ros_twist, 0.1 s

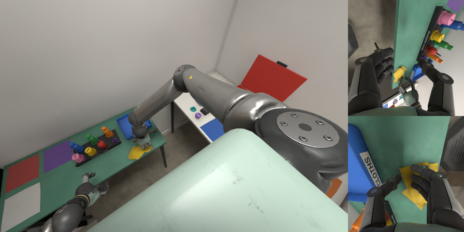R 505 -61 29, 18 2 -98, -98 1 -18, 19, tips 0 -19 145, 23 19 146, 0 18 146, -23 18 146. L 398 223 121, 57 -14 -81, 82 10 56, 56, tips 0 37 145, 23 -36 147, 0 -36 146, -23 -36 146. Base. Camera 115 -39 807, 48 -32 -82, -55 -83 0

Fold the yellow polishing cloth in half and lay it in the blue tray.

right_twist: {linear: {x: -0.001, y: 0.010, z: -0.015}, angular: {x: 0.00, y: 0.00, z: 0.00}}
right_gripper: {position: 0.019}
right_thumb: {thumb_x: 0.000, thumb_y: 0.000, thumb_z: 0.000}
right_index: {index_x: 0.000, index_y: 0.000, index_z: 0.000}
right_middle: {middle_x: 0.000, middle_y: 0.000, middle_z: 0.000}
right_ring: {ring_x: 0.000, ring_y: 0.000, ring_z: 0.000}
left_twist: {linear: {x: 0.000, y: 0.000, z: 0.000}, angular: {x: 0.00, y: 0.00, z: 0.00}}
left_gripper: {position: 0.056}
left_thumb: {thumb_x: 0.000, thumb_y: 0.000, thumb_z: 0.000}
left_index: {index_x: 0.000, index_y: 0.000, index_z: 0.000}
left_middle: {middle_x: 0.000, middle_y: 0.000, middle_z: 0.000}
left_ring: {ring_x: 0.000, ring_y: 0.000, ring_z: 0.000}
cmd_vel: {linear: {x: 0.000, y: 0.000}, angular: {z: 0.00}}
